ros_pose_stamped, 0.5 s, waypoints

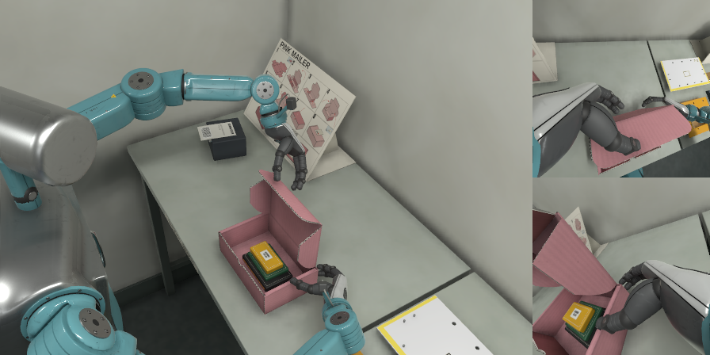R 577 -114 65, -27 88 -38, 96 20 -22, 76, tips 23 1 124, 21 92 125, 4 91 125. L 604 42 242, -50 -66 -56, -73 -3 68, 65, tips 15 -7 125, 21 -87 126, 4 -86 126. Base. Camera 124 -707 1037, 37 65 -66, 87 -49 0
right_pose: {position: {x: 0.5767, y: -0.1136, z: 0.0654}, orientation: {x: -0.571, y: -0.604, z: -0.276, w: 0.483}}
right_gripper: {position: 0.0755}
right_thumb: {thumb_x: 0.0226, thumb_y: 0.0011, thumb_z: 0.1242}
right_index: {index_x: 0.0214, index_y: 0.0919, index_z: 0.1250}
right_middle: {middle_x: 0.0040, middle_y: 0.0914, middle_z: 0.1252}
left_pose: {position: {x: 0.6043, y: 0.0421, z: 0.2424}, orientation: {x: 0.716, y: -0.517, z: -0.008, w: 0.469}}
left_gripper: {position: 0.0650}
left_thumb: {thumb_x: 0.0148, thumb_y: -0.0067, thumb_z: 0.1245}
left_index: {index_x: 0.0210, index_y: -0.0870, index_z: 0.1256}
left_middle: {middle_x: 0.0044, middle_y: -0.0864, middle_z: 0.1256}
base: {forward: 0.0000, left: 0.0000, turn_left: 0.000}

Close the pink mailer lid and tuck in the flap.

right_pose: {position: {x: 0.5759, y: -0.1138, z: 0.0501}, orientation: {x: -0.571, y: -0.614, z: -0.279, w: 0.468}}
right_gripper: {position: 0.0606}
right_thumb: {thumb_x: -0.0055, thumb_y: 0.0216, thumb_z: 0.1202}
right_index: {index_x: 0.0215, index_y: 0.0919, index_z: 0.1250}
right_middle: {middle_x: 0.0040, middle_y: 0.0916, middle_z: 0.1252}
left_pose: {position: {x: 0.6087, y: 0.0228, z: 0.2379}, orientation: {x: 0.717, y: -0.516, z: -0.007, w: 0.469}}
left_gripper: {position: 0.0649}
left_thumb: {thumb_x: 0.0149, thumb_y: -0.0068, thumb_z: 0.1245}
left_index: {index_x: 0.0211, index_y: -0.0874, index_z: 0.1256}
left_middle: {middle_x: 0.0044, middle_y: -0.0870, middle_z: 0.1256}
